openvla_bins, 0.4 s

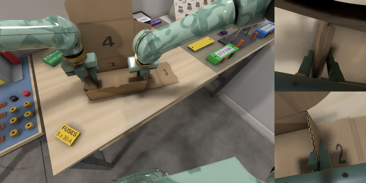R 12 -91 538, -10 18 98, 97 -19 14, 2. L -193 -42 490, 5 55 83, 97 -22 10, 30. Base. Camera 409, 0 -57 -82

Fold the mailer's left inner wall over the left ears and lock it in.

128 128 128 128 128 128 0 127 128 128 127 128 128 69 128 128 128
